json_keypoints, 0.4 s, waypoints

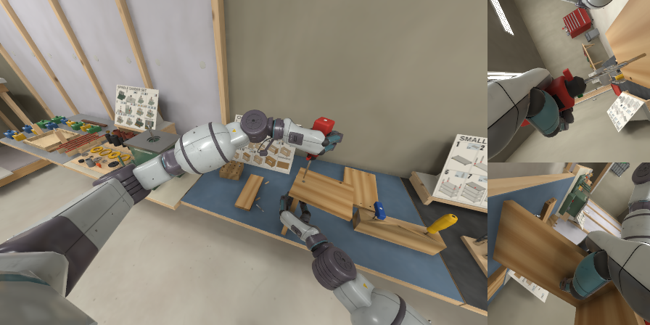R 664 -7 936, 100 3 2, -3 100 1, 11, tips 25 39 153, 38 71 155, 6 71 154. L 716 -68 1200, 70 -71 -6, 70 70 -11, 0, tips 14 -55 141, 27 -39 131, 8 -43 97. Base. Head 22 38. Camera 199 32 1448, 73 29 -62, 37 -93 0
{"right": {"points": [544.2, -10.8, 933.6, 664.6, -23.2, 936.2, 663.7, 8.2, 936.3], "thumb": [24.9, 39.0, 153.1], "index": [37.9, 70.8, 154.7], "middle": [6.4, 70.9, 154.2]}, "left": {"points": [631.7, 16.9, 1206.8, 723.1, -61.1, 1198.9, 709.0, -75.2, 1201.0], "thumb": [13.5, -55.3, 141.1], "index": [27.5, -38.5, 131.3], "middle": [7.7, -42.8, 96.7]}, "base": [0.0, 0.0, 0.000], "head": [0.378, 0.666]}

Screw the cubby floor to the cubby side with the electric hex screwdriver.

{"right": {"points": [543.5, -11.6, 929.2, 663.8, -18.1, 930.9, 663.2, 1.9, 930.9], "thumb": [29.9, 79.4, 135.9], "index": [28.9, 45.8, 143.1], "middle": [6.6, 59.6, 148.6]}, "left": {"points": [633.2, 16.6, 1199.7, 724.5, -61.4, 1190.8, 710.5, -75.5, 1192.9], "thumb": [17.9, -76.1, 132.1], "index": [26.8, -34.6, 127.8], "middle": [8.5, -38.5, 92.6]}, "base": [-0.1, 0.0, 0.000]}
